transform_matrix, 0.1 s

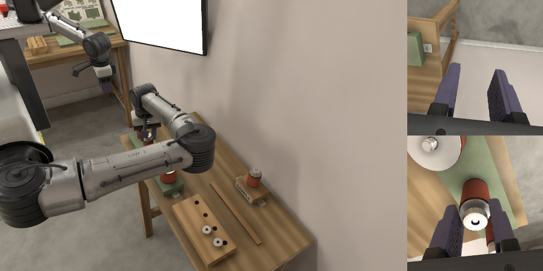R 411 64 104, 0 0 -100, -97 25 0, 33. L 349 310 188, 0 0 -100, 7 100 0, 35. Base. Camera 131 -699 842, 42 61 -67, 85 -53 6
right matrix: -0.254 -0.967 0.000 0.411 -0.967 0.254 -0.004 0.064 0.004 -0.001 -1.000 0.104; gripper: 0.033
left matrix: -0.997 0.074 0.001 0.349 0.074 0.997 0.003 0.310 -0.001 0.003 -1.000 0.188; gripper: 0.035
base: 0.000 0.000 0.000

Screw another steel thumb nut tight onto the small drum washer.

right matrix: -0.191 -0.982 0.000 0.411 -0.982 0.191 -0.004 0.064 0.004 0.000 -1.000 0.104; gripper: 0.016
